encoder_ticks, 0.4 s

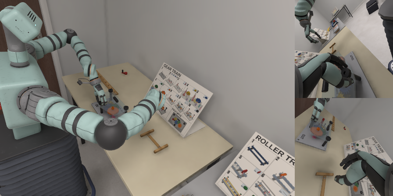R joints 70 87 -67 102 129 -55 -18, 504 -302 167, -1 0 -100, 58 82 -1, 28, tips 13 19 104, 20 59 105, 5 59 105. L joints 94 51 -98 123 74 -37 38, 373 8 94, -1 1 -100, -23 97 1, 31, tips 13 -17 105, 20 -61 106, 5 -61 105. Torso joints 237. Base. Camera 47 -869 807, 50 64 -59, 82 -57 7
2842,3038,1287,3209,3511,1419,1848,28,13,19,104,20,59,105,5,59,105,3122,2628,932,3450,2884,1625,2479,31,13,-17,105,20,-61,106,5,-61,105,237,0,0,2048

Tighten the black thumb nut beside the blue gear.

2842,3038,1287,3209,3511,1419,1848,28,12,19,104,20,59,105,5,59,105,3035,2536,1026,3549,2750,1057,3357,23,13,-22,105,20,-55,105,5,-62,105,237,0,0,2048
